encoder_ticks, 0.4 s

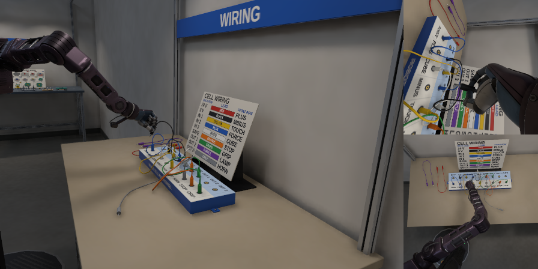R joints 53 107 -104 91 -70 -19 120, 296 -655 189, 24 -68 -69, 96 25 9, 2, tips 14 29 90, 17 48 91, 6 38 52, -8 36 46, -18 36 43. Torso joints 781. Base. Camera -717 -1292 481, 89 38 -25, 40 -92 3
2647,3268,866,3078,1257,1828,3417,2,14,29,90,17,48,91,6,38,52,-8,36,46,-18,36,43,781,0,0,2048

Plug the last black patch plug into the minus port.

2599,3048,723,2796,1197,1621,3480,0,17,46,80,19,32,81,6,38,53,-9,36,47,-18,36,43,781,0,0,2048
